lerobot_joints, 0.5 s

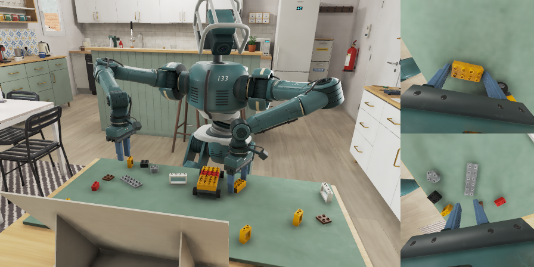R joints 109 38 -114 96 -76 77 -39, 487 -186 108, 0 0 -100, 100 3 0, 29. L joints 107 51 -124 120 -91 68 141, 381 219 29, 0 2 -100, 97 -26 -1, 76. Torso joints 349. Base. Camera 1196 424 546, -86 -37 -36, -40 92 1
{"right_j1.pos": 108.9, "right_j2.pos": 38.5, "right_j3.pos": -113.9, "right_j4.pos": 95.6, "right_j5.pos": -76.2, "right_j6.pos": 77.0, "right_j7.pos": -39.1, "right_grip.pos": 26, "left_j1.pos": 107.4, "left_j2.pos": 51.1, "left_j3.pos": -124.3, "left_j4.pos": 120.4, "left_j5.pos": -91.0, "left_j6.pos": 67.8, "left_j7.pos": 141.5, "left_grip.pos": 69, "t1.pos": 348.9, "forward.pos": 0.0, "left.pos": 0.0, "turn_left.pos": 0.0}

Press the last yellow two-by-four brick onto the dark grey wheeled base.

{"right_j1.pos": 108.9, "right_j2.pos": 38.5, "right_j3.pos": -113.9, "right_j4.pos": 95.7, "right_j5.pos": -76.2, "right_j6.pos": 77.0, "right_j7.pos": -39.1, "right_grip.pos": 26, "left_j1.pos": 108.0, "left_j2.pos": 51.5, "left_j3.pos": -124.0, "left_j4.pos": 120.8, "left_j5.pos": -90.6, "left_j6.pos": 68.2, "left_j7.pos": 141.4, "left_grip.pos": 47, "t1.pos": 348.9, "forward.pos": 0.0, "left.pos": 0.0, "turn_left.pos": 0.0}
